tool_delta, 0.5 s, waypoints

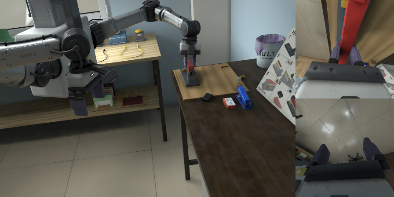R -215 395 782, 0 100 0, -33 0 -95, 94. L 139 575 1439, -10 98 -15, 99 10 2, 26. Base. Camera 669, -6 46 89, 99 12 0

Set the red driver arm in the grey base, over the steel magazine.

R500500500 L500502502500503500474 B500500500
